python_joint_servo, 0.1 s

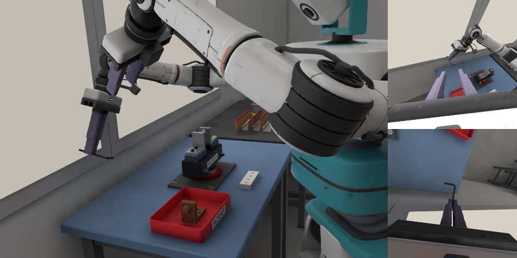R joints 82 44 -64 71 -100 84 -125, 644 -286 1038, 34 21 -92, 44 82 36, 4. L joints 98 27 -65 87 -77 67 16, 534 -49 1251, 27 -74 -62, -79 -54 30, 40. Torso joints 392. Base. Camera 526 709 1355, -17 -95 -27, -98 19 -6
right.servo_j([1.424, 0.762, -1.111, 1.245, -1.742, 1.461, -2.182])
right.gripper.move(0.004)
left.servo_j([1.715, 0.476, -1.139, 1.523, -1.350, 1.172, 0.286])
left.gripper.move(0.040)
torso.move(0.392)
base.move(0.000, 0.000, 0.000)

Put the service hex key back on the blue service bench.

right.servo_j([1.411, 0.642, -1.210, 1.100, -1.787, 1.532, -2.302])
right.gripper.move(0.000)
left.servo_j([1.722, 0.479, -1.141, 1.521, -1.347, 1.191, 0.274])
